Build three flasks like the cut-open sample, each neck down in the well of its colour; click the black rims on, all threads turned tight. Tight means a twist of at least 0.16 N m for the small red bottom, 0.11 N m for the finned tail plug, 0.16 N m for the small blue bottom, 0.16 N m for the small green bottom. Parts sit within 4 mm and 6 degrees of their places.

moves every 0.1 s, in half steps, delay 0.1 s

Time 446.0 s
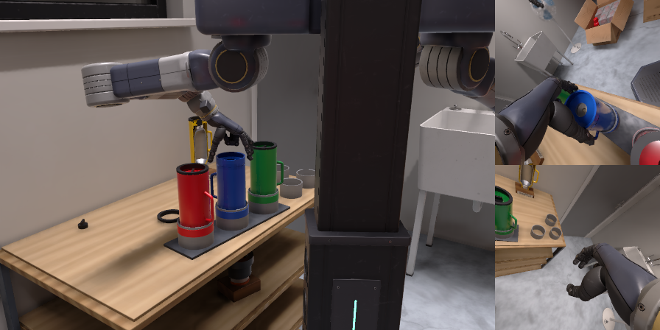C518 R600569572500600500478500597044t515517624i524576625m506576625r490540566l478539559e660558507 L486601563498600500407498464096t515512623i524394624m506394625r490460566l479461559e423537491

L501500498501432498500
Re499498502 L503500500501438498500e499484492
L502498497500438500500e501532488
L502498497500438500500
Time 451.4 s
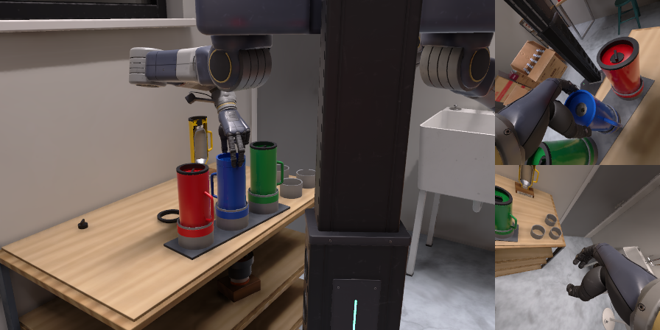C518 R600569572500600500478500597044t515517624i524576625m506576625r490540566l478539559e660558507 L487602563500600501466499594079t515499625i524405626m506405625r490457556l478458551e439533528

L498500496
hold
hold
hold
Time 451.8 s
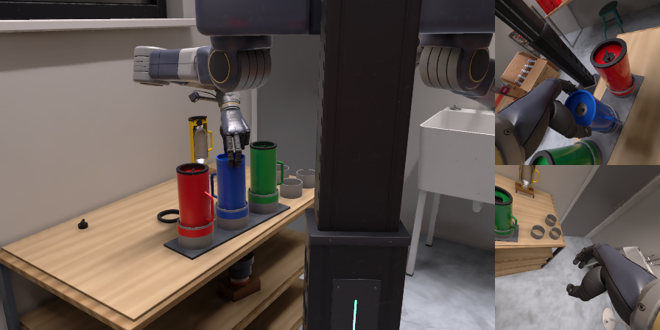C518 R600569572500600500478500597044t515517624i524576625m506576625r490540566l478539559e660558507 L486602563499600501474499596079t515499625i524405626m506404625r490457556l478458551e442532530

Lt503454493i498523501m500522498
L501500498t501477500i499511501m500511500
L500498497t500501500i500499500m500500501
L500498497t500502500i500499500m500499500
Lt500502500i500497500m500497500
Lt500502500i500496500m500496499
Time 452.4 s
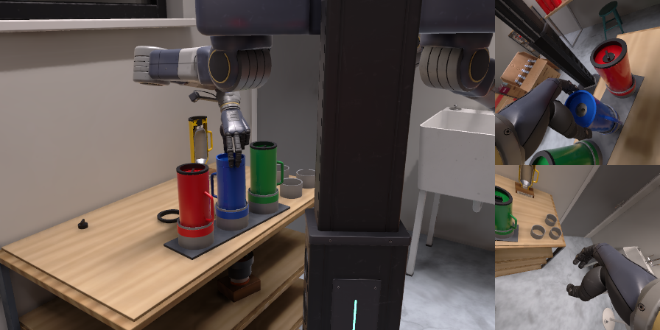C518 R600569572500600500478500597044t515517624i524576625m506576625r490540566l478539559e660558507 L486602563499600501474499596084t515502624i524403626m506403626r490457556l478458551e442532530

Lt500508499i500493499m500492500r500502502l500501502
Lt501511498i500494499m500492500r500501504l500501503
L500498497500492500500t501508498r500502507l501502505
L500500497501454498500t500503500l501501503e479506475
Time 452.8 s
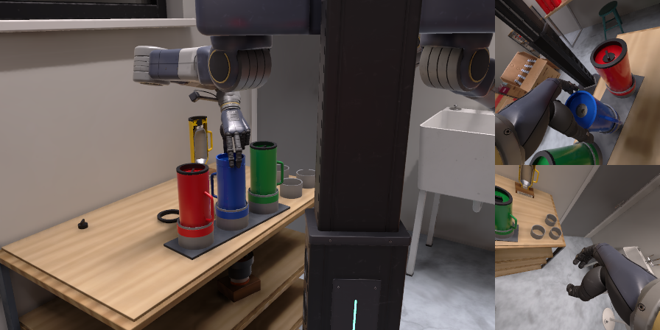C518 R600569572500600500478500597044t515517624i524576625m506576625r490540566l478539559e660558507 L487602563499600501473499596096t515512623i524395625m506394625r490458559l478459553e441532530

L501500498501416498500i499500500m501500500r500500504
L500498497501398498500r500500502l500500502e449514427
L498498496501394498500r500500502
L500498497501394498500e455510412
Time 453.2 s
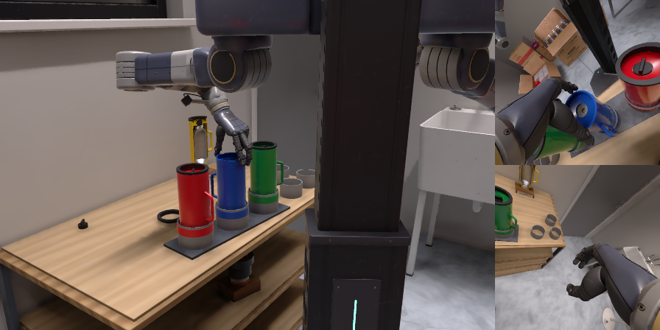C518 R600569572500600500477500597044t515517624i524576625m506576625r490540566l478539559e660559507 L486602563499600501421498561096t515513623i524395624m507394625r490459564l478460557e433534520

L501498498501396498500r500501501l500500502
L501500498500396500500r500501501e468490411
L502500497500398500500
L502498497501408498500r500500501l501501501e484464437
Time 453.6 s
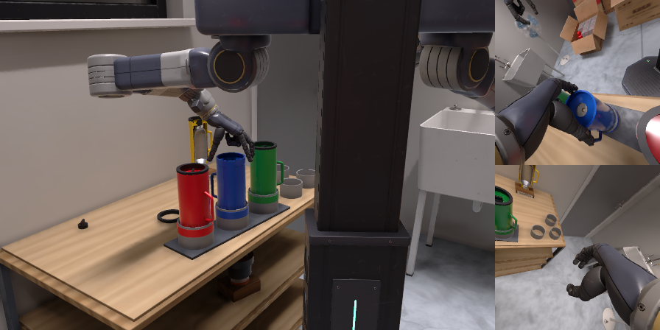C518 R600569572500600500478500597044t515517624i524576625m506576625r490540566l478539559e660558507 L486602563499600501400499495096t515513623i523395624m507394625r490460565l478460559e424535500

L501498498503420500500
L498500499502430501500e500418493
L501500498500442500500
L501498498501450498500e510438514
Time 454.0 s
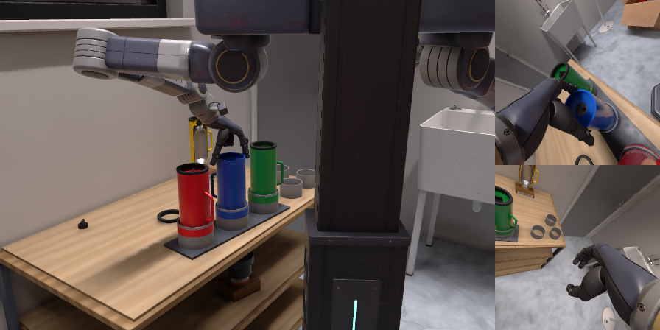C518 R600569572500600500478500597044t515517624i524576625m506576625r490540566l478539559e660558507 L486602563498600500426499433096t515513623i523395624m507394625r490460566l479461560e422522491

L502498497501456498500e503484502
L503500495500458500500e492544484
L502500497500450500500e486598471
L498500499500434500500e496626475
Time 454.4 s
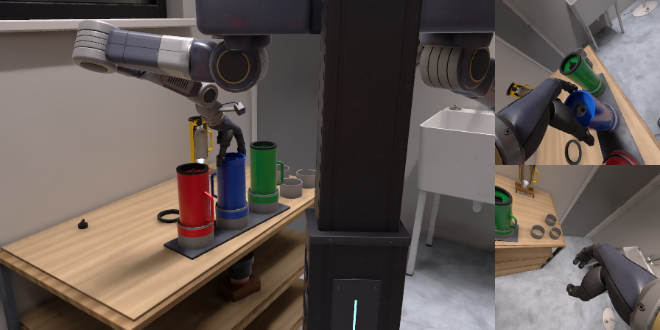C518 R600569572500600500478500597044t515517624i524576625m506576625r490540566l478539559e660558507 L487602563498600500453499412096t515513623i523395624m507394625r490460566l479461560e422519490

L499498502502422501500
L499498502502410501500
L500498503502402501500e536592574
L500498500502428501500
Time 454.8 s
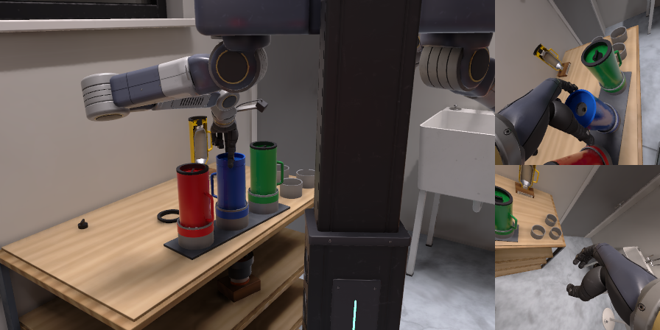C518 R600569572500600500478500597044t515517624i524576625m506576625r490540566l478539559e660558507 L486602563500600500514500401096t515513623i523395624m507394625r490460566l479461560e424545490

L501500498500470503500
L500500497
hold
L500500497500500500500t500496502i500502501m500502500
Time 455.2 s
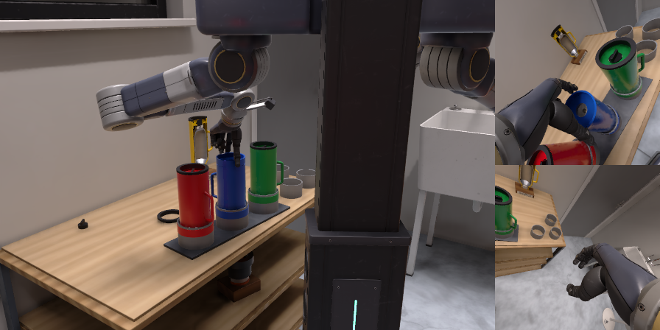C518 R600569572500600500477500597044t515517624i524576625m506576625r490540566l478539559e660558507 L487602563499600501536501407096t515513623i523395624m507394625r490460566l479461560e428552498

Lt500492502i500505501m500505500
L501500498
Lt500495500i500505500m500505500
Lt500497500i500505500m500505500
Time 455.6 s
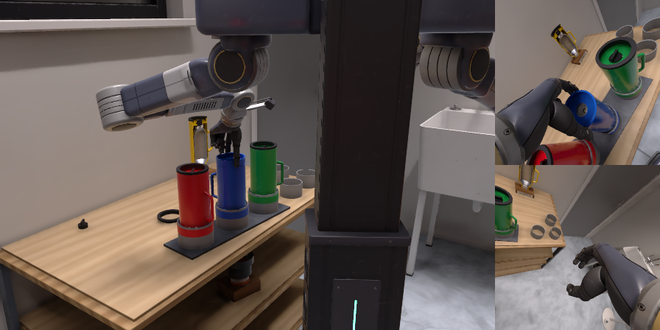C518 R600569572500600500478500597044t515517624i524576625m506576625r490540566l478539559e660558507 L487602563499600501536501407091t515505625i523400626m507398625r490460566l479461560e428552498

Lt500497500m500505500
Lt500496500i500505500m500505500
Lt500501500i500499500m500505500
Lt500498500i500501500m500501500
Lt501474501i500512502m500511500r500500498l500500498
Lt502452496i499524501m499521498r500500497
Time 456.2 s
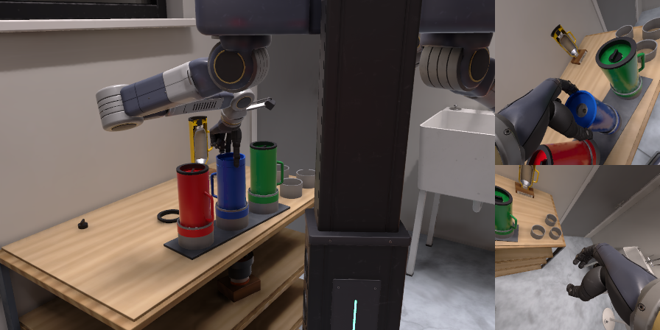C518 R600569572500600500478500597044t515517624i524576625m506576625r490540566l478539559e660558507 L487602563499600501536501407085t515504624i523403625m507404625r490460566l479461560e428552498

Lt503443489i498530499m499528496l501500497
Lr500500497
Li498530499m500528496r500500497l501499497
Lr500500497
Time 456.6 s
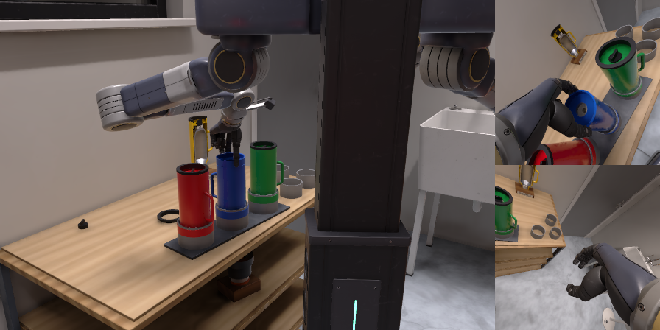C518 R600569572500600500478500597044t515517624i524576625m506576625r490540566l478539559e660558507 L487602563499600500536501407079t515499625i523405626m506405625r490460563l479461557e428552498

L498510499r500500497l500500498
L500524497500502500500r500500497l500500498
L500528497499532502500e487480474
L498528499497576500500r500499498l500499498e468430445
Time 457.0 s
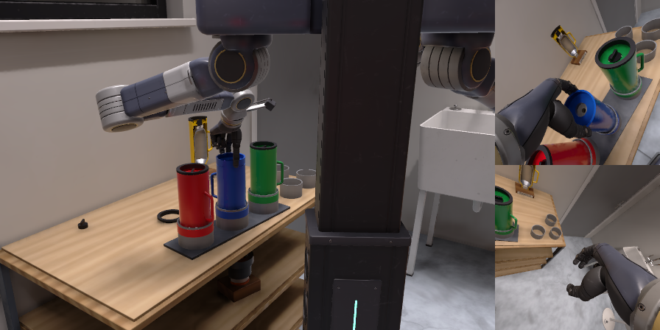C518 R600569572500600500478500597044t515517624i524576625m506576625r490540566l478539559e660558507 L487602563499600502533502405079t513499625i523405626m506405625r490460559l479460554e428553498

L498528496496594499500e467400447
L496528495496594499500e480386476
L496528495496582499500t506444489i499529499r499499499l500499499
L495526497496560499500
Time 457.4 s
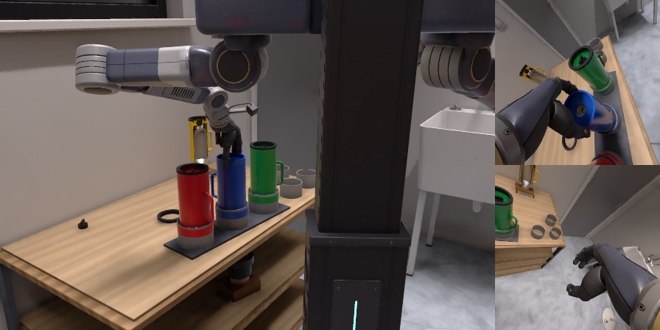C518 R600569572500600500478500597044t515517624i524576625m506576625r490540566l478539559e660558507 L487603563498600501466501406079t512499625i523405626m506405625r490459558l479459552e422530490

L495526497496544499500e515428538
L494526498497538500500r500499499e512470528
L494526498496536502500e497518505
L494524498496538502500
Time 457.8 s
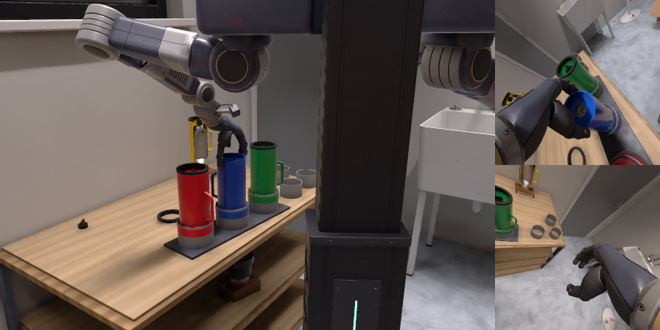C518 R600569572500600500478500597044t515517624i524576625m506576625r490540566l478539559e660559507 L487603563499600502439501421079t512500624i524406626m507405625r490458557l478459551e424512495

L494526498497548500500
L495524497497562500500
L498524496496570502500e504574522
L500524497496584502500e513556551
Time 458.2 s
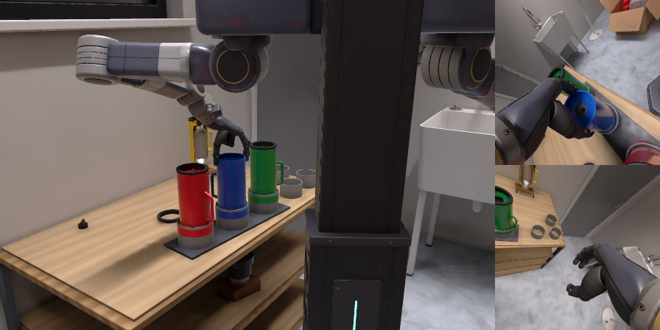C518 R600569572500600500478500597044t515517624i524576625m506576625r490540566l478539559e660559507 L487603563499600502415500448079t513500625i524406626m507405625r490458556l478459551e422526492

L497524498496598502500e521542574
L497524498498606503500e531530591
L500524497498608503500e541520601
L498524499497608505500e549506601
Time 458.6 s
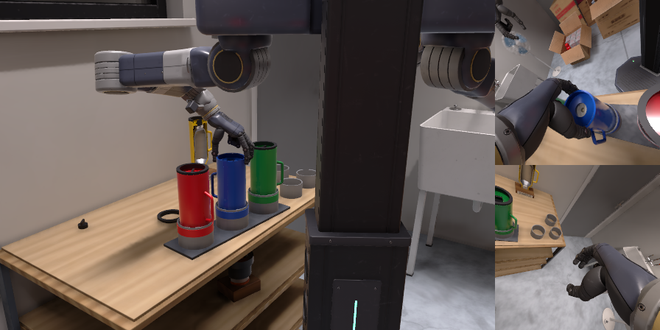C518 R600569572500600500478500597044t515517624i524576625m506576625r490540566l478539559e660558507 L487603563500600502403499525079t513500625i524406626m507405625r490458556l478459551e426534505

L497522498499608504500e553498594
L498522496499608504500e560496589
L497522498499606504500e559496576
L497522498499576504500e543496550
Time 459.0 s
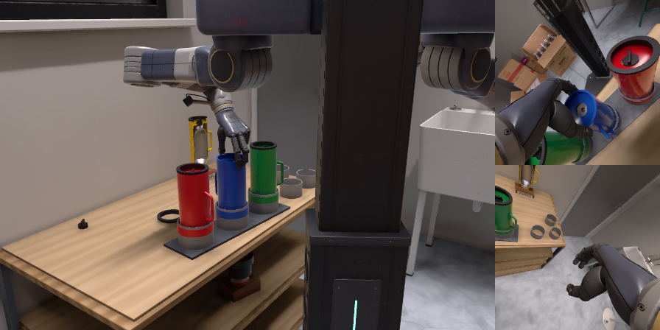C518 R600569572500600500478500597044t515517624i524576625m506576625r490540566l478539559e660558507 L487603563500600501451499587079t518500625i523405625m506406625r490458556l478459551e437533525

L497522498500534503500t501444488r500499499
hold
L496500499500496500500
hold
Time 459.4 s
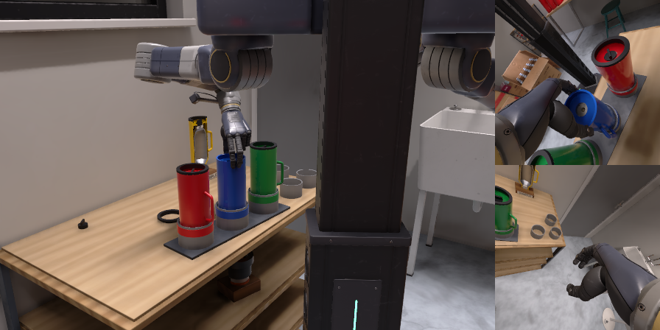C518 R600569572500600500478500597044t515517624i524576625m506576625r490540566l478539559e660559507 L487603563500600500471500596079t519500625i523405625m505406625r490457556l478459551e442531531

L498504499
Lt504444489
hold
L500498497500500500500
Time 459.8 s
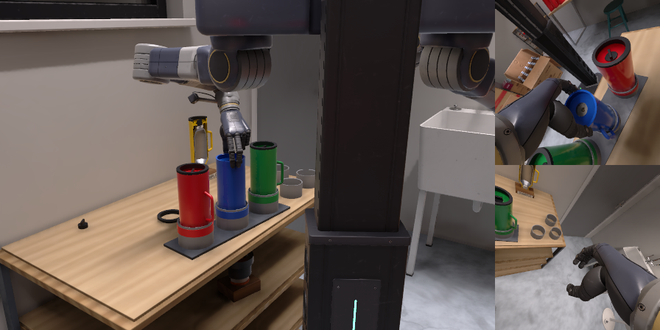C518 R600569572500600500477500597044t515517624i524576625m506576625r490540566l478539559e660558507 L487603564500600500470500595079t517500625i524405625m506405625r490457556l478459551e442531530

hold
hold
hold
Lt505447490i498528499m499526496
Lt502473499i499513501m499513499
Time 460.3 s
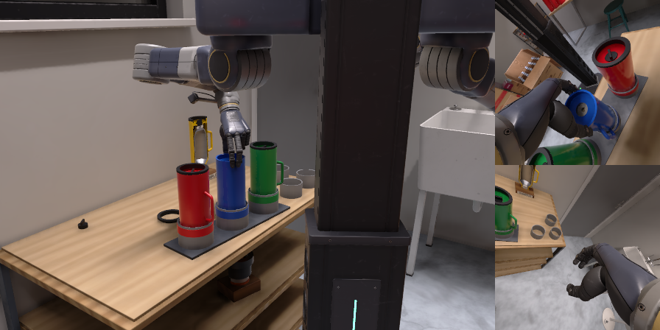C518 R600569572500600500478500597044t515517624i524576625m506576625r490540566l478539559e660558507 L487602564500600500469500595079t517500625i524405625m506405625r490457556l478459551e442531530

Lt499500500i500499500m500500501
Lt499502500i500498500m501498500
Lt499503500i500497500m501497500
Lt500502500i500497500m500497499
